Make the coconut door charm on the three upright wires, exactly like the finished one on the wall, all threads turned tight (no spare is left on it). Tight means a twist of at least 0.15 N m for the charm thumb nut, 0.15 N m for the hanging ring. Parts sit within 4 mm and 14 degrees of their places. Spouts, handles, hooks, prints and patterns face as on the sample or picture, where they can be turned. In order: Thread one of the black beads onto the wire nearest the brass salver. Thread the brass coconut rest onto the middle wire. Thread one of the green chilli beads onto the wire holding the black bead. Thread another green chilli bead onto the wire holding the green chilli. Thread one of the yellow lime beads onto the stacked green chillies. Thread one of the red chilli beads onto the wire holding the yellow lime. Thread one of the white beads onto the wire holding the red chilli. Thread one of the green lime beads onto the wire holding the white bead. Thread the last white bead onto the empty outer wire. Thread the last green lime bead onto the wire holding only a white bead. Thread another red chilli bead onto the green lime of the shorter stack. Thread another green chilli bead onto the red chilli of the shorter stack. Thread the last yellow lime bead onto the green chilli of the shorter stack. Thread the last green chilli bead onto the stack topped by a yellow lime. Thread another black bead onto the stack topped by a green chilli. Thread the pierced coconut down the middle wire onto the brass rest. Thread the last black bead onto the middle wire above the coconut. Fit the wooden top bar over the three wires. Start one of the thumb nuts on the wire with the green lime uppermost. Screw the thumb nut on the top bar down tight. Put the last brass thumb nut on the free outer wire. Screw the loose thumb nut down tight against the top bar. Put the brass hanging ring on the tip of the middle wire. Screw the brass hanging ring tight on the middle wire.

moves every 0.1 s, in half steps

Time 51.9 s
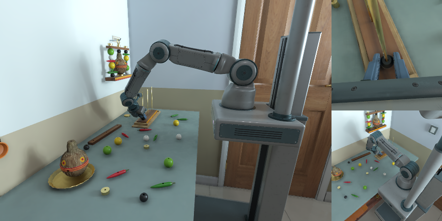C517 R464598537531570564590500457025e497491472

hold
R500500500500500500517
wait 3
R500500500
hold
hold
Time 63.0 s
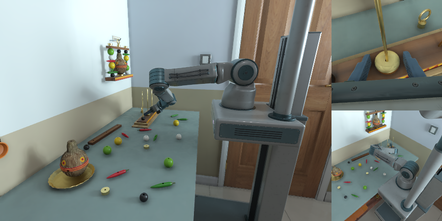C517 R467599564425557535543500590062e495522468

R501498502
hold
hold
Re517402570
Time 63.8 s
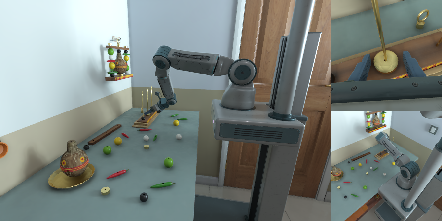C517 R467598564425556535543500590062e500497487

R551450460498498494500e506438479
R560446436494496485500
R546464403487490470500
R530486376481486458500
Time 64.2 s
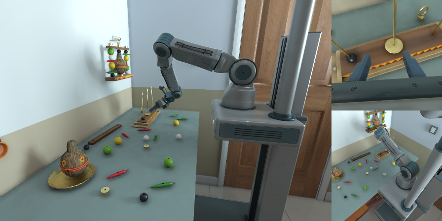C517 R478588553429563532541500591062e502482479

R520498363481486449500
R519502361481484449500
R519504361483484451500
R518504365486484454500
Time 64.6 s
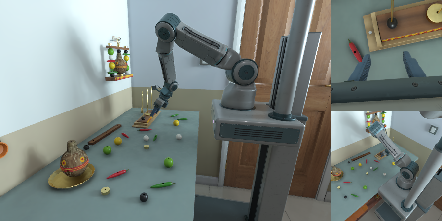C517 R482588524453587515530500595062e506465461

R518502363490484461500
R518502365492484467500e529462431
R518506365494486473500
R517506368496486478500
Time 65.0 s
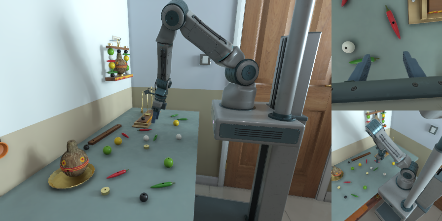C517 R487589492479598504518500598062e513456446

R517506368497484484500
R519506369498484488500
R517508370500484492500e531492422
R517508370499486496500e533494423
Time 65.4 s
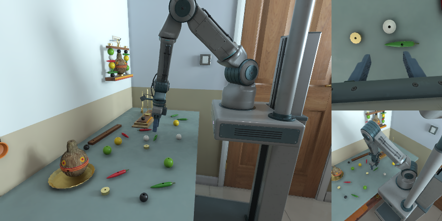C517 R490590464488599501506499600062e519452431

R517508370500486500500e537496422
R517508370499486504500e542498418
R517510370499484511500e550506410
R515510370499484517500e564516393
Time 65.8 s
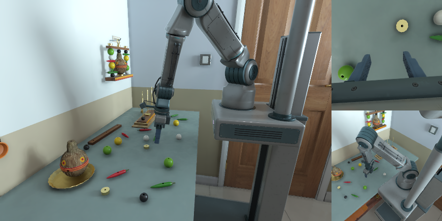C517 R494592436484599500495499600062e528452413

R517510374498486521500e586532370
R517508376495486526500
R515510376495486533500
R514510379493486540500
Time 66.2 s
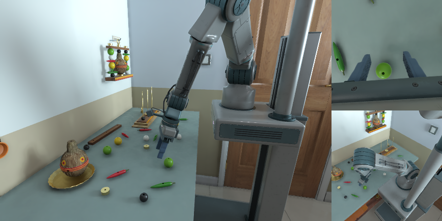C517 R497594409466594495485500599062e550462385

R515510381491486547500
R515510383490486551500
R513508402488488545500
R509504431489492534500
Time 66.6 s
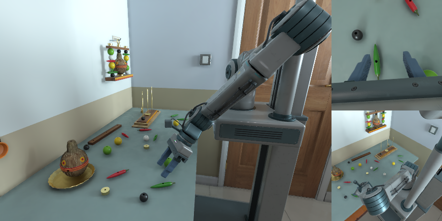C517 R501596385438577485475499597062e586485364

R504504463494496521500
R502502487
hold
hold
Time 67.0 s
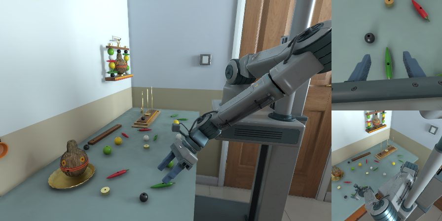C517 R501597380432571482473499596062e596493362

hold
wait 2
R499502502
hold
hold
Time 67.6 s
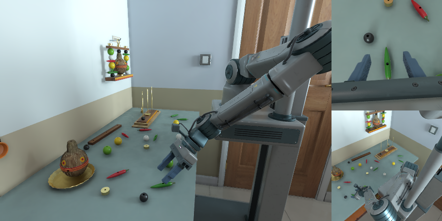C517 R501597381432571482473499596062e596493362

hold
R500518500500498500470
R498538499
R498548499500498500500
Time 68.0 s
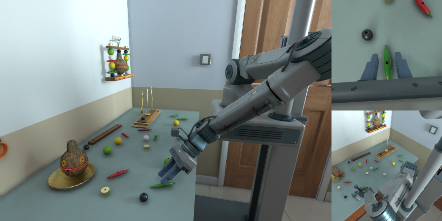C517 R501601380432571481473499596031e595497361

R500542500
R501524502
R500508500
hold
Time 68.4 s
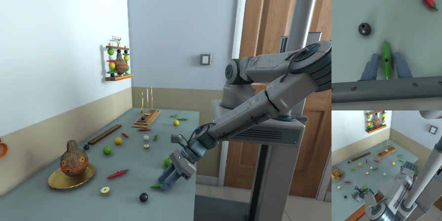C517 R501607380432571481472499596032e595504360

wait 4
R500498500
hold
hold
hold
R500500500500500500476
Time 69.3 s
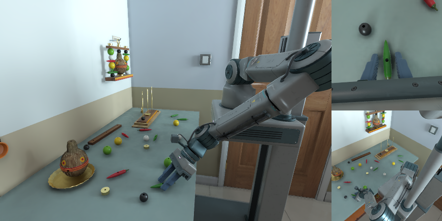C517 R501607380432571481472499596032e595503360

hold
hold
hold
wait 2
R499476502
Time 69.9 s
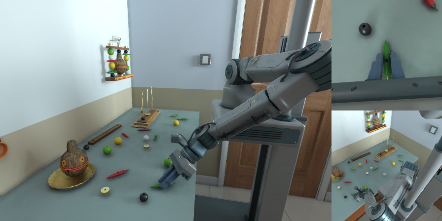C517 R501607380432571481472499596015e595503360

R498450507501502498500
R493428531503514489500
R485418561504528480500
R476418587504540472500
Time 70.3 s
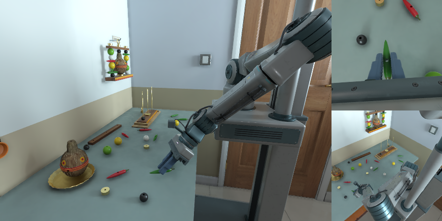C517 R500595384435575486479499598015e588482365

R473426600502548466500
R477434597500546465500
R478440588499540469500
R479444583496538472500
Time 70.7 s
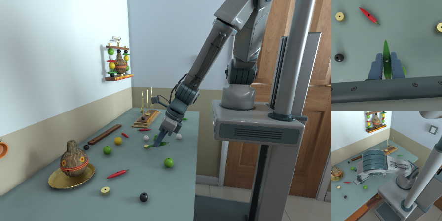C517 R494578406455589507514499599015e561449390

R480448581495538476500
R480450579494536479500e435434653
R479450583492536479500e454450641
R477448592490542480500
